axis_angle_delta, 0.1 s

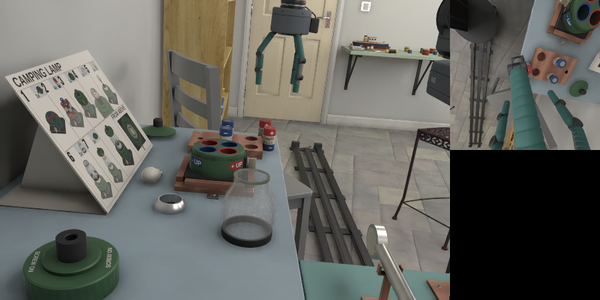R 487 -180 184, 2 1 -100, 53 85 2, 114. Camera 590 985 406, 3 -94 -34, -100 -6 7

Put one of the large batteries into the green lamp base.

position: 0.4 0.1 -1.6; rotation: -0.04 0.06 1.00 7.0; gripper: 7.4
